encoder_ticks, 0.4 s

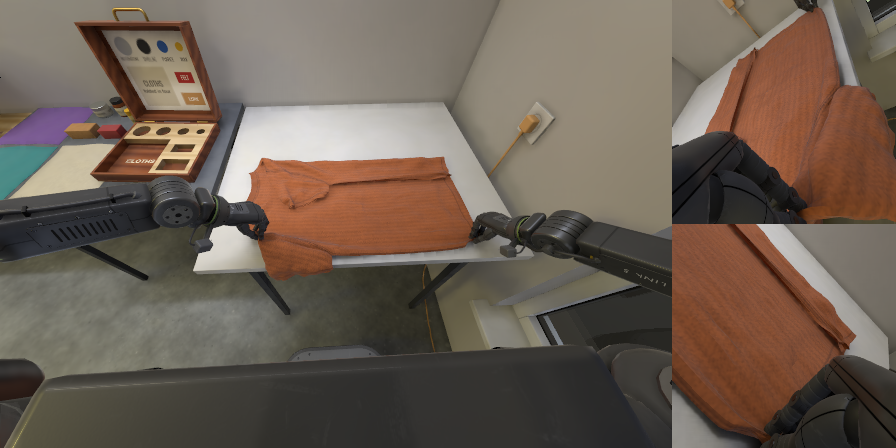R joints 68 94 -100 117 -125 25 -150, 412 -397 797, 3 1 -100, 98 22 3, 0, tips 13 31 106, 17 44 106, 3 43 106, -11 39 102, -23 40 92. L joints 94 67 -115 125 80 -35 -2, 418 171 850, 0 0 -100, -49 87 0, 0, tips 12 -31 106, 20 -41 105, 4 -43 106, -11 -38 102, -23 -40 92. Torso joints 666. Base. Head -3 56. Camera 123 -4 1324, 56 -3 -83, -5 -100 0
2820,3115,912,3376,621,2328,344,0,13,31,106,17,44,106,3,43,106,-11,39,102,-23,40,92,3120,2810,737,3465,2964,1653,2020,0,12,-31,106,20,-41,105,4,-43,106,-11,-38,102,-23,-40,92,666,0,0,2048,2014,2686

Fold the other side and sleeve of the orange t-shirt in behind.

2825,3119,919,3383,626,2350,356,0,15,54,97,16,31,101,4,37,103,-11,38,102,-23,40,92,3143,2758,752,3376,3076,1641,1938,0,15,-54,97,16,-29,100,4,-37,103,-11,-39,102,-23,-40,92,665,0,0,2048,2014,2686
